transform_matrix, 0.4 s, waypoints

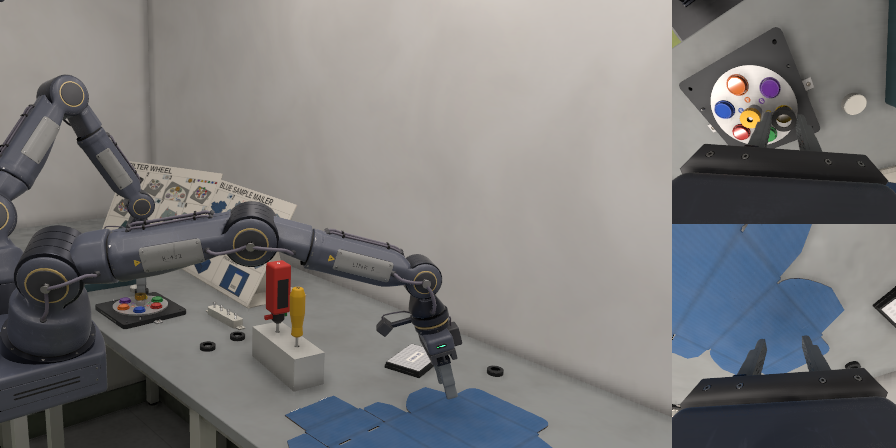R 623 -622 61, 24 -18 -95, 60 80 0, 51. L 435 239 49, 0 0 -100, 51 86 0, 34. Base. Camera -340 -1339 651, 66 71 -24, 74 -67 4
right matrix: -0.764 0.600 0.236 0.623 0.573 0.800 -0.180 -0.622 -0.297 -0.003 -0.955 0.061; gripper: 0.051
left matrix: -0.861 0.508 -0.002 0.435 0.508 0.861 0.003 0.239 0.003 0.002 -1.000 0.049; gripper: 0.034
base: 0.000 0.000 0.000

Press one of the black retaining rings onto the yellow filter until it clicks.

right matrix: -0.764 0.600 0.236 0.623 0.573 0.800 -0.180 -0.622 -0.297 -0.002 -0.955 0.061
left matrix: -0.861 0.508 0.000 0.436 0.508 0.861 0.003 0.239 0.002 0.002 -1.000 0.039; gripper: 0.024
